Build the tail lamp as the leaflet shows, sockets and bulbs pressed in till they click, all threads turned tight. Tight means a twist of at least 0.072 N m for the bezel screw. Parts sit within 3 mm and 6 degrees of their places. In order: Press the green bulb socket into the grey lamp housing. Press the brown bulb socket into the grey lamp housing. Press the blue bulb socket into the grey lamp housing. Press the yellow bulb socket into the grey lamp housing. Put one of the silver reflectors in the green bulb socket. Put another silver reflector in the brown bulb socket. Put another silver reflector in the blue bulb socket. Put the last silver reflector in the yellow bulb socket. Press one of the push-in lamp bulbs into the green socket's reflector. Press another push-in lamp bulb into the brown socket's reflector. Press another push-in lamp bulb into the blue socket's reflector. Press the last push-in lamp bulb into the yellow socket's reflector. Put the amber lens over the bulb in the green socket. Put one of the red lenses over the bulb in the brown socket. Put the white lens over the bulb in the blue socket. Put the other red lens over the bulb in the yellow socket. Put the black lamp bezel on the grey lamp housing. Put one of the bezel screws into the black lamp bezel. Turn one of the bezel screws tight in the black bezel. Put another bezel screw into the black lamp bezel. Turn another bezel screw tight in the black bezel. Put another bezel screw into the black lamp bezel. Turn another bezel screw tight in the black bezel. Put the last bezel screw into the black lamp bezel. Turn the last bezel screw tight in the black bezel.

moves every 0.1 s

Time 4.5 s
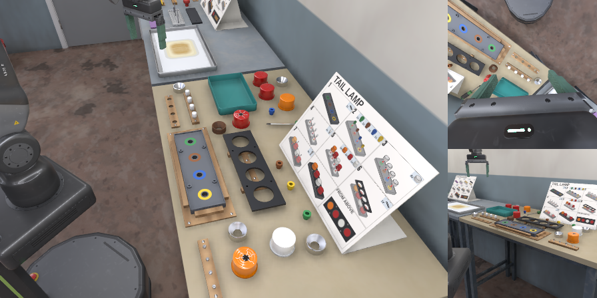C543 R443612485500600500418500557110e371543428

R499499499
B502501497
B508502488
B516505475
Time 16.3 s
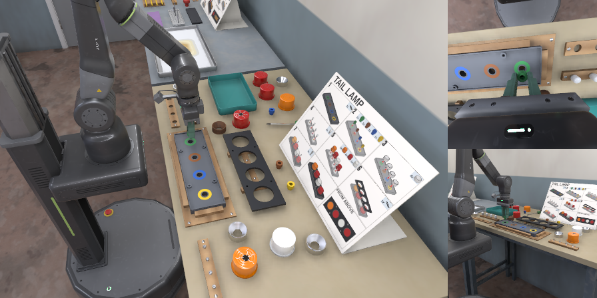C543 R474677454500600500476500597020e421542459

hold
R500500500
hold
hold
R498500500
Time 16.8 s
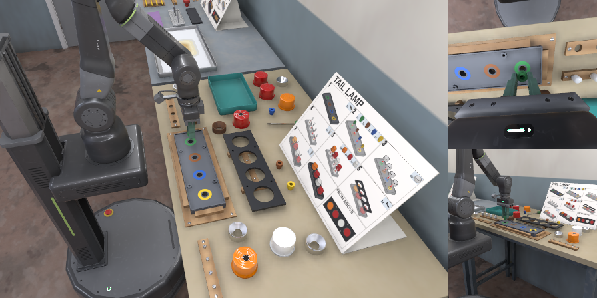C543 R474677454500600500476500597020e422542459

R497500500
hold
hold
hold
R499507500
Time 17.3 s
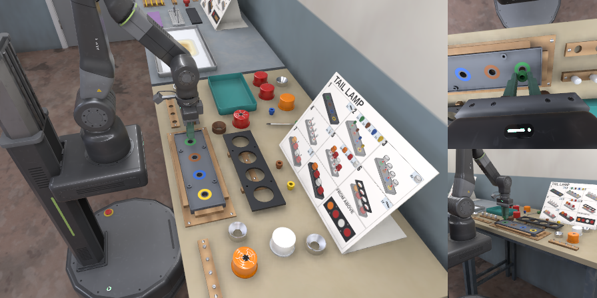C543 R473677454500600500476500597020e421542459

R499515500
R500516500
R500513500
R500510500
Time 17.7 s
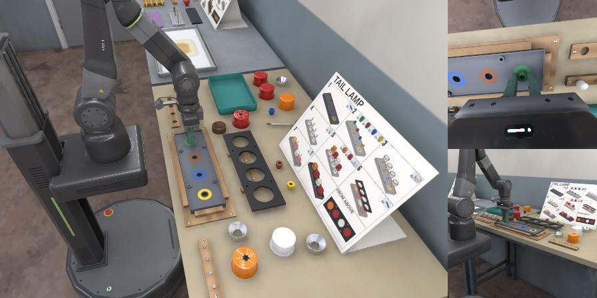C543 R473683454500600500476500597020e428544461

R500510500
R500511500
R500513500
R500512500
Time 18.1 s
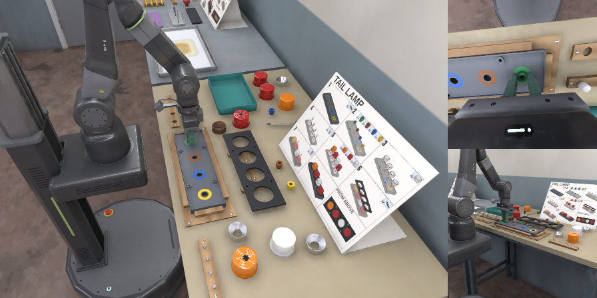C543 R473685454500600500476500597020e430544461

hold
hold
R500505500
R500501500500500500510
R500500500
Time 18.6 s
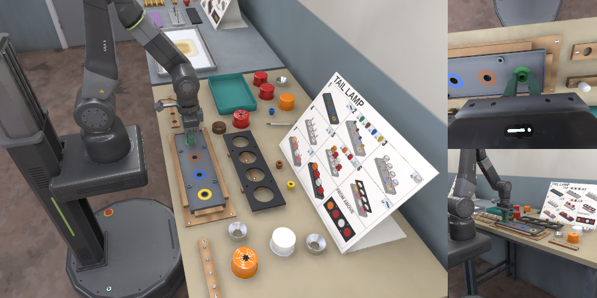C543 R473685454500600500476500597020e430544461

hold
hold
hold
hold
R503486498
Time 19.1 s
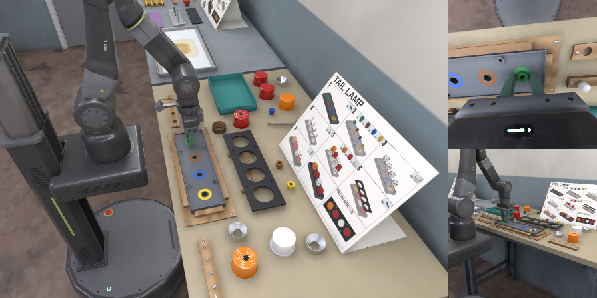C543 R473685454500600500476500597030e430544461

R509474496
R524472491
R540479485500500500509
R550489482
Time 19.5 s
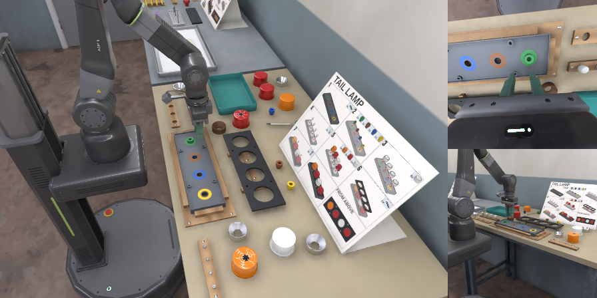C543 R483674451500600500476500597030e426543458

R553496481
R553499480
R552500480
R552500481
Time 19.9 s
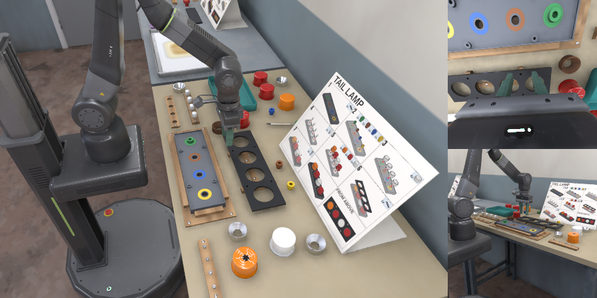C543 R506673442500600500476500597039e443549456

R552500481
R552500481
R552500481
R550501481
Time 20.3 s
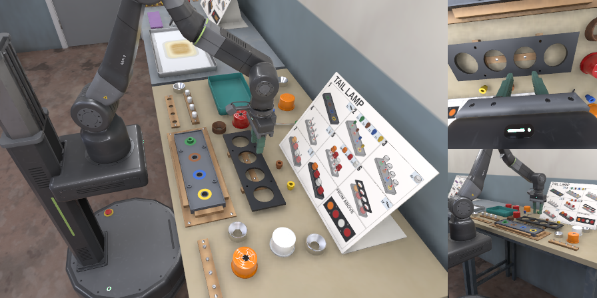C543 R529673434499600500476500597039e460557453

R545503483
R532506488
R518509493
R507506498
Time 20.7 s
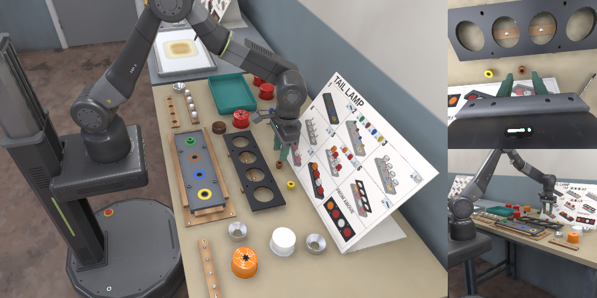C543 R544676429500600500476500597039e471565450

R502502500
hold
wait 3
R498498501
R497498501
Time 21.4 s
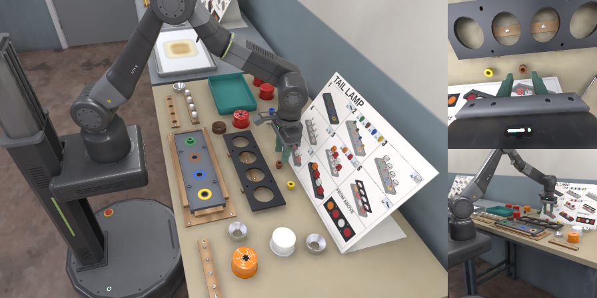C543 R545677428500600500476500597039e471566450

hold
hold
hold
R499508501
R499516501
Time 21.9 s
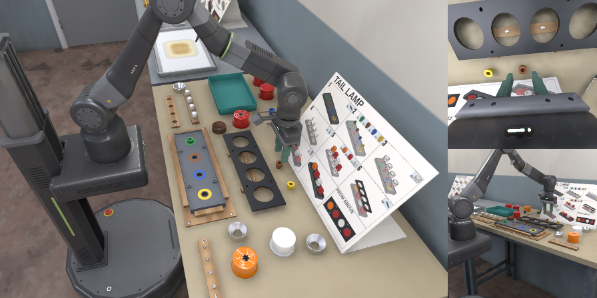C543 R545678429500600500476500597039e472566450

R499518501
R499516501
R499513501
R499510500
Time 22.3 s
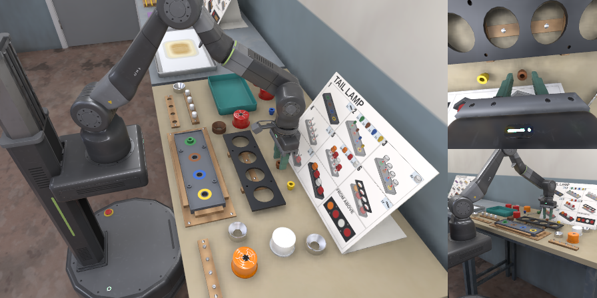C543 R545685429500600500476500597039e475569450

hold
R499501500
hold
R499499501500500500460
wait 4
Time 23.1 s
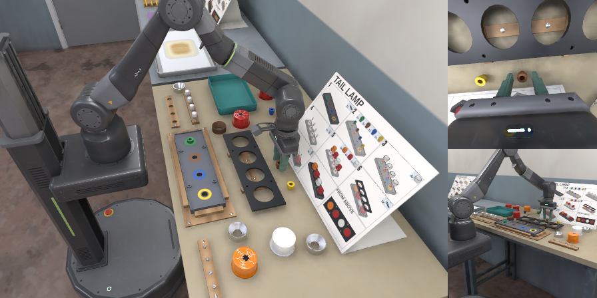C543 R545687429500600500476500597039e476570450

hold
hold
hold
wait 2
R497486500
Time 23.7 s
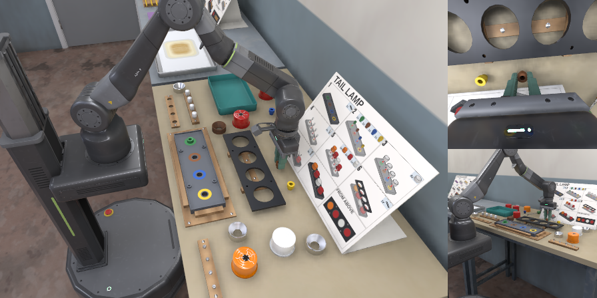C543 R545687429500600500476500597020e476570450

R493473501
R480466503
R467468504
R456477505
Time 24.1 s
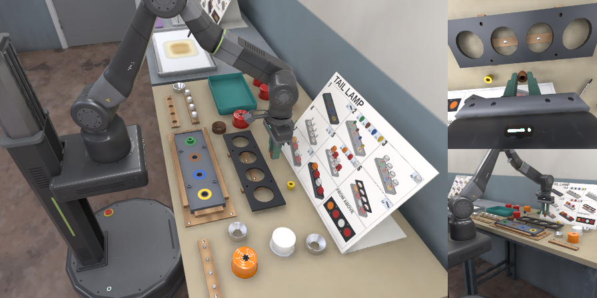C543 R537674429500600500476500597020e465561451

R449489506
R446496506
R445498506
R446499506
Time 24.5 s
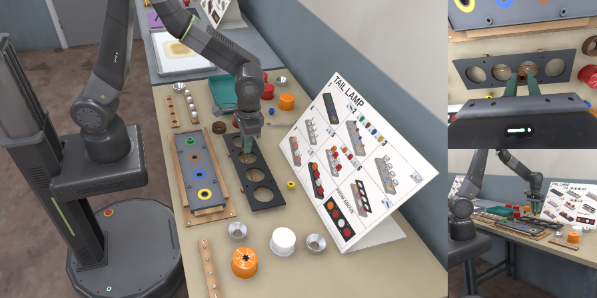C543 R515671432500600500476500597020e448551452

R446500506
R446500506
R446500506
R449503506
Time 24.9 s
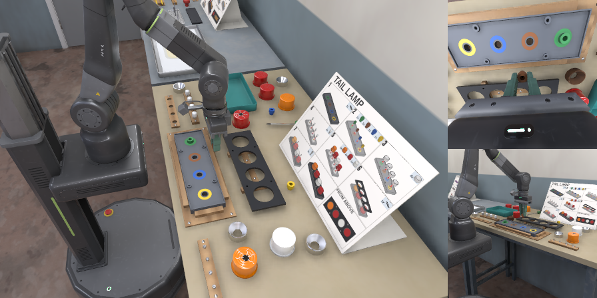C543 R491672434500600500476500597020e432545453

R455507505
R469511504
R483513502
R494509501
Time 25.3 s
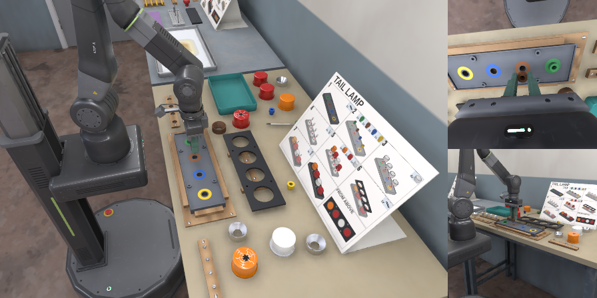C543 R477676435500600500476500597020e426543454

R498503500
hold
R500500500
hold
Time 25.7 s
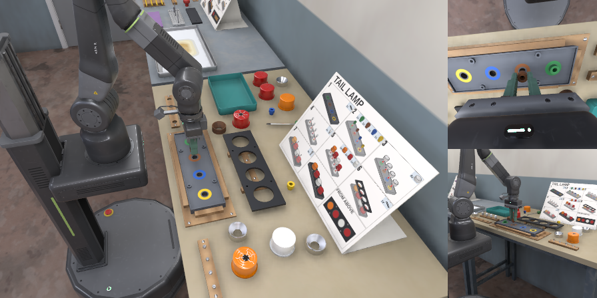C543 R477677435500600500476500597020e426543454

R500502500
R500503500
hold
hold
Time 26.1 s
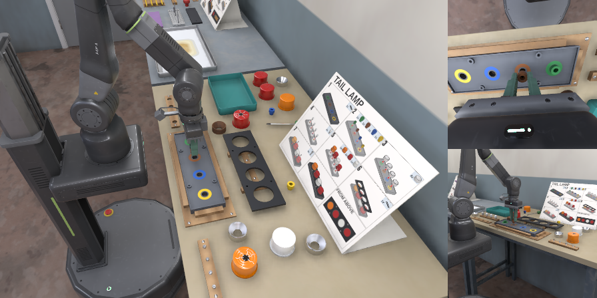C543 R477678435500600500476500597020e427543454

hold
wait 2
R500501500
hold
hold
